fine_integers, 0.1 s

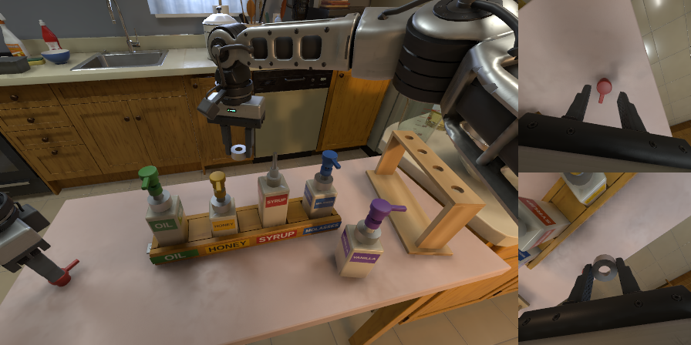R 536 -58 145, 0 0 -100, 42 91 0, 37. L 379 309 56, 0 0 -100, 64 77 0, 44. Base. Camera 123 -17 424, 75 -16 -64, -21 -98 0
53555,-5766,14510,6788,30625,-4,3690,37907,30911,5596,10626,29556,26,4382,0,0,0

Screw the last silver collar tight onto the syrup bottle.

50293,-7220,19010,2877,31324,4,2812,37868,30906,5642,10626,29552,37,4382,-3,-5,3
